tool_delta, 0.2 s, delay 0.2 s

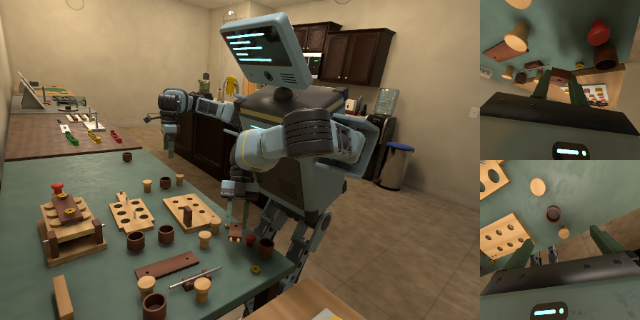R -276 342 1070, 0 100 0, -41 0 91, 110. L 30 411 655, -2 81 -59, 100 -1 -5, 35. Base. Camera 512, 3 31 95, 100 -10 0

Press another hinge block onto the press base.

R500500500 L521476468510540523466 B500500500
